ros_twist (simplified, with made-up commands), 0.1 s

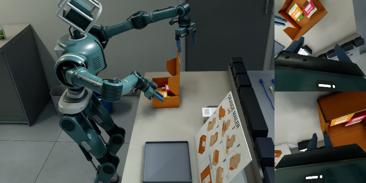R 475 -94 85, 63 22 -74, -18 97 13, 22. L 619 85 313, 10 -1 -99, 72 69 7, 103. Base. Camera 596 -1465 1001, -15 83 -53, 99 13 -9

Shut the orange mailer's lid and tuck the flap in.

right_twist: {linear: {x: 0.000, y: -0.001, z: -0.003}, angular: {x: 0.00, y: 0.00, z: 0.00}}
right_gripper: {position: 0.022}
left_twist: {linear: {x: -0.007, y: 0.004, z: -0.012}, angular: {x: 0.00, y: 0.00, z: 0.00}}
left_gripper: {position: 0.103}
cmd_vel: {linear: {x: 0.000, y: 0.000}, angular: {z: 0.00}}
